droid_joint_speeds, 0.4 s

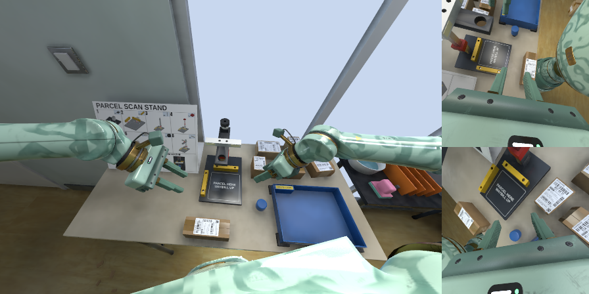R joints 67 75 -84 132 -121 57 6, 364 -212 140, 20 46 -86, 61 -75 -26, 64. L joints 108 45 -116 124 128 -44 144, 345 55 220, -17 -62 -77, -96 29 -2, 35. Torso joints 359. Base. Head -12 49. Camera 135 -16 592, 64 -13 -76, -20 -98 0

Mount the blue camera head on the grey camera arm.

[-0.21, 0.11, -0.13, 0.04, 0.06, -0.44, -0.68, 0.41, 0.00, 0.00, 0.00, 0.00, 0.00, 0.00, 0.00, 0.68, 0.000, 0.000, 0.000, 0.000, 0.00, 0.00]
